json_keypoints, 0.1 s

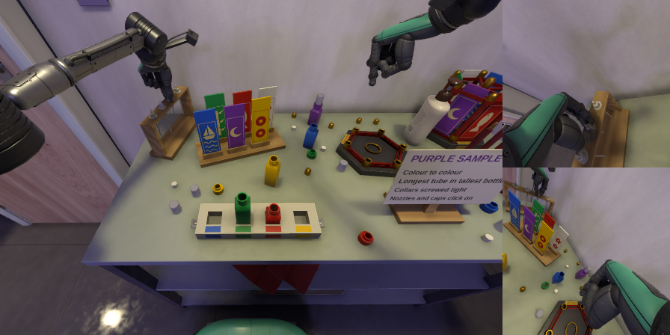R 602 -284 1063, 0 0 -100, 87 49 0, 0, tips 21 44 80, 17 48 125, 6 43 74, -10 40 66, -22 39 60. L 744 261 950, 1 0 -100, -86 -50 -1, 10, tips 15 -32 125, 24 -55 126, 6 -59 126, -10 -40 66, -21 -39 59. Base. Head 0 40. Camera 145 0 1279, 66 0 -75, 0 -100 0
{"right": {"points": [602.1, -284.0, 1182.9, 593.3, -288.7, 1062.9, 610.8, -278.9, 1062.9], "thumb": [21.3, 44.2, 80.2], "index": [17.5, 48.2, 124.7], "middle": [6.1, 43.4, 74.4], "ring": [-9.9, 40.2, 66.0], "little": [-22.0, 39.0, 59.8]}, "left": {"points": [742.3, 261.4, 1070.2, 730.8, 254.1, 950.0, 756.3, 268.9, 950.3], "thumb": [15.3, -32.3, 124.6], "index": [24.0, -55.0, 125.9], "middle": [6.3, -58.7, 125.5], "ring": [-9.9, -40.3, 65.9], "little": [-21.4, -39.5, 59.5]}, "base": [0.0, 0.0, 0.000], "head": [0.000, 0.705]}

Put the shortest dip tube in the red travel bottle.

{"right": {"points": [602.2, -283.9, 1183.0, 593.4, -288.6, 1063.0, 610.8, -278.8, 1063.0], "thumb": [21.4, 43.9, 80.2], "index": [17.5, 48.1, 124.8], "middle": [6.0, 43.0, 74.3], "ring": [-9.9, 40.1, 66.3], "little": [-22.0, 39.0, 59.7]}, "left": {"points": [742.3, 261.3, 1069.4, 735.0, 256.3, 949.3, 752.2, 266.4, 949.5], "thumb": [15.3, -39.3, 123.6], "index": [23.0, -54.0, 124.9], "middle": [6.3, -53.7, 124.5], "ring": [-10.0, -40.4, 65.8], "little": [-21.2, -39.5, 59.6]}}
